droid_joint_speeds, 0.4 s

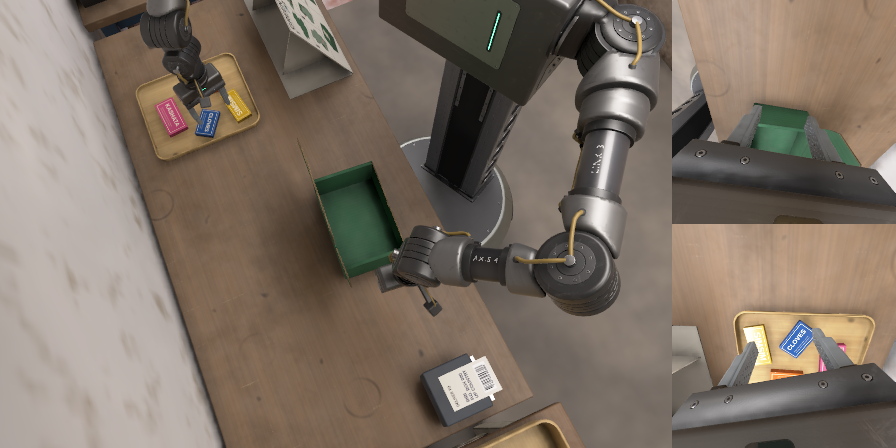R joints 84 64 -120 97 -53 -3 44, 431 -473 119, 1 8 -100, 98 -20 -1, 76. L joints 90 27 -119 102 -53 -3 41, 494 171 161, 0 -16 -99, 85 -52 9, 61. Torso joints 866. Base. Camera 760 319 1325, -23 -27 -94, -65 76 -6

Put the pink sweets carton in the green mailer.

[-0.07, -0.15, -0.10, -0.92, 0.09, 0.44, -0.33, 0.31, 0.00, 0.00, 0.00, -0.01, 0.00, 0.00, 0.00, 0.45, 0.002, 0.000, 0.000, 0.000]
